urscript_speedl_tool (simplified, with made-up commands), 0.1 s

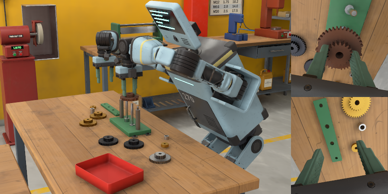R -208 472 2012, -1 100 -1, -90 -1 -44, 58. L -73 468 1745, 0 100 -1, 90 0 44, 38. Base. Camera 643, 0 27 96, 100 0 0

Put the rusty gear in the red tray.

right: speedl(in_tool([0.000, 0.000, 0.000, 0.00, 0.00, 0.00]), a=5)
right: rq_move(121)
left: speedl(in_tool([0.000, 0.000, 0.000, 0.00, 0.00, 0.00]), a=5)
left: rq_move(191)
set_base([0.196, 0.045, 0.00])
